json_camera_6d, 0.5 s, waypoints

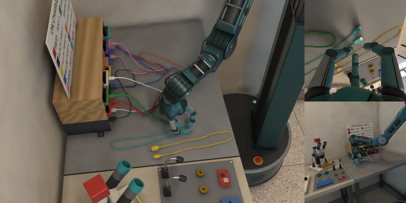R 101 91 1212, 29 69 66, 66 35 -66, 25, tips 0 -14 152, 29 17 152, -13 7 153. Base. Camera 1058, -6 -62 -78
{"arm": {"position": [0.101, 0.091, 1.212], "rotation": [0.691, -0.629, 0.358, 0.662, 0.351, -0.662], "gripper": 0.025, "thumb": [0.000, -0.014, 0.152], "index": [0.029, 0.017, 0.152], "middle": [-0.013, 0.007, 0.153]}, "base": [0.000, 0.000, 0.000]}

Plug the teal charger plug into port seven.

{"arm": {"position": [0.100, 0.107, 1.198], "rotation": [0.673, -0.704, 0.226, 0.674, 0.457, -0.581], "gripper": 0.025, "thumb": [0.000, -0.015, 0.153], "index": [0.028, 0.016, 0.153], "middle": [-0.013, 0.007, 0.153]}, "base": [0.000, 0.000, 0.000]}
